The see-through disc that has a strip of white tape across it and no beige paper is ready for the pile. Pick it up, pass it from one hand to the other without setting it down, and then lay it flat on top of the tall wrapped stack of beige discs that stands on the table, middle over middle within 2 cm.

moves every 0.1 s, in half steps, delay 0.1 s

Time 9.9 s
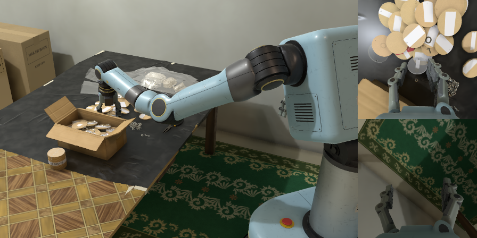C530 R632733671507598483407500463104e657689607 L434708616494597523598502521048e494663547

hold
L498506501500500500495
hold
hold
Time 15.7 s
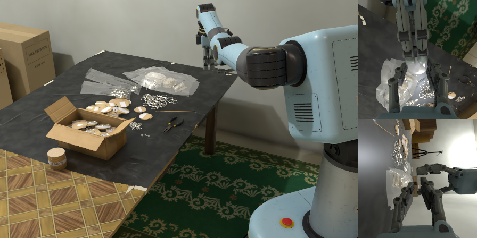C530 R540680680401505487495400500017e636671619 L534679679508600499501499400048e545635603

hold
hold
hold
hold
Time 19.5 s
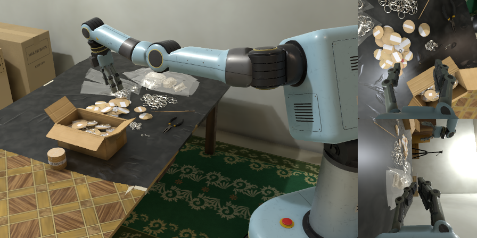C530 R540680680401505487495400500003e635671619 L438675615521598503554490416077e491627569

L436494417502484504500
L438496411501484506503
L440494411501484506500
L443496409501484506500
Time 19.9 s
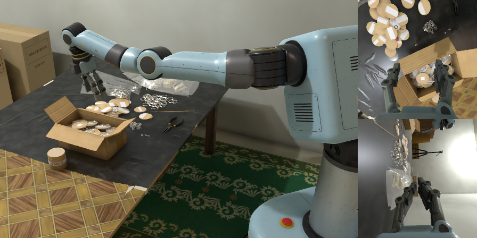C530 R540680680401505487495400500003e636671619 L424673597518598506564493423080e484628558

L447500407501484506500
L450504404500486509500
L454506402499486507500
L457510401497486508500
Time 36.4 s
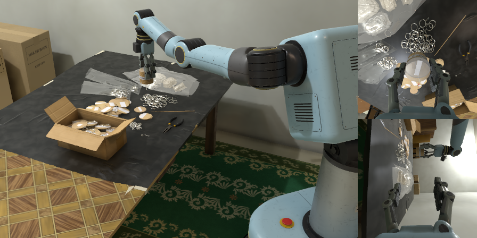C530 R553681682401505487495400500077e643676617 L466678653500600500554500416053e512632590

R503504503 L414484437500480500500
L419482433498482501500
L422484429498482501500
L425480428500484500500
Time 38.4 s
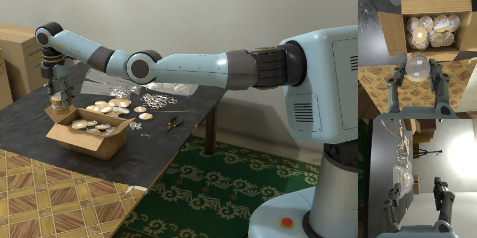C530 R553681682401505487495400500077e644676618 L403665563501600500588499452053e478624541

L477526412
L486530428
L492532442
L499532457
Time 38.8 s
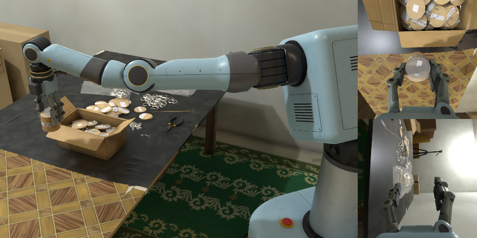C530 R553681682401505487495400500077e644676618 L400671546501600500588500453053e476626530

L503532466
L505532472
L506532478
L507534482
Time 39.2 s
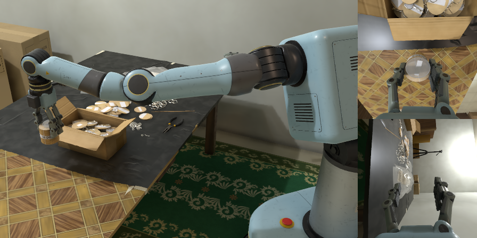C530 R553681682401505487495400500077e644676618 L400678538500600500588499453053e476631521

L509536485
L510540487
L509546492500498500500
L511554495
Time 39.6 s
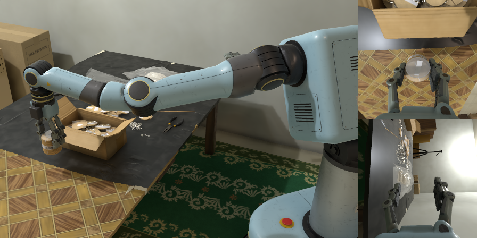C530 R553681682401505487495400500077e644676618 L402685536500600500588499453053e477635514

L513556499
L511550500
L507542501
L503538503
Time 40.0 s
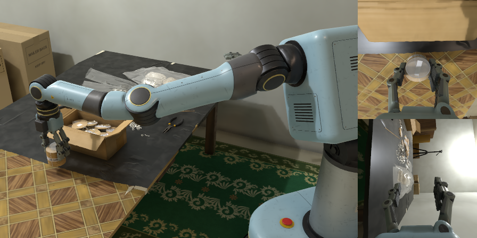C530 R553681682401505487495400500077e644676618 L404696535500600500589500454053e479639510

L503536501
L503528501
L503520501
L501512502
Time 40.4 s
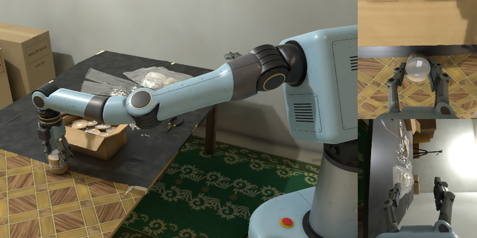C530 R553681682401505487495400500077e644676618 L405703535500600500589499454053e480642510

L498508501
hold
hold
L500506500500500500522
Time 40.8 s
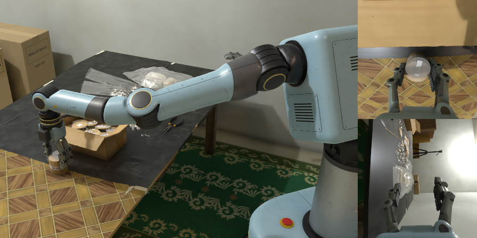C530 R553681682401505487495400500077e644676618 L405703535500600500589500454053e480642511

hold
hold
hold
L499500503
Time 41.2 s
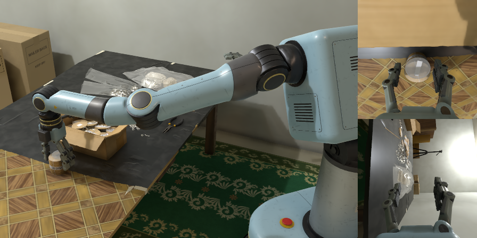C530 R553681682401505487495400500077e644676618 L405704535500600500589500454075e480643510

L499496503
L501488502500500500508
L500476500
L498464501500500500511
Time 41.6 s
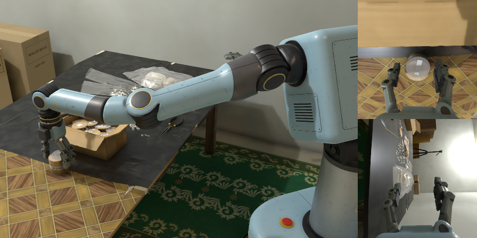C530 R553681682401505487495400500077e644676618 L405702535500600500589500454083e480642510

L497456503
L495452504
L493452505
L490456507
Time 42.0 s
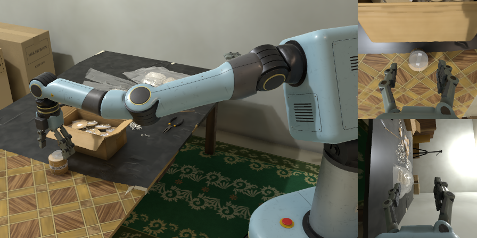C530 R553681682401505487495400500077e644676618 L404692536500600500589500454089e479638509

L490460507
L491462508499500498503
L490466507
L492470506
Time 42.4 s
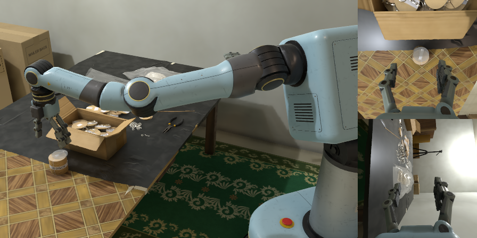C530 R553681682401505487495400500077e644676617 L402683537501600500589499454092e478635514

L493480505
L495488504
L497496503
hold
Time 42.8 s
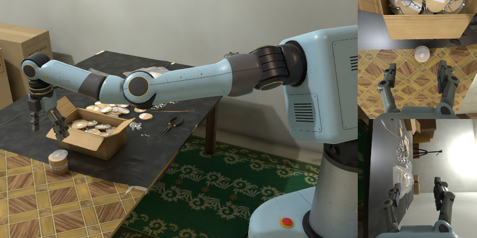C530 R553681682401505487495400500077e644676617 L401679538501600500589499454092e477632519

hold
hold
hold
hold
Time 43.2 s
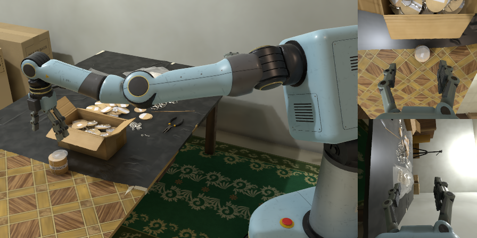C530 R553681682401505487495400500077e644676617 L400678538501600500589499454092e477632519

hold
hold
hold
hold
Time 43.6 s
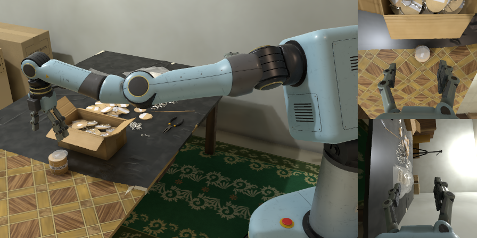C530 R553681682401505487495400500077e644676618 L400678538501600500589499454092e477632519

hold
hold
hold
hold
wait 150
done
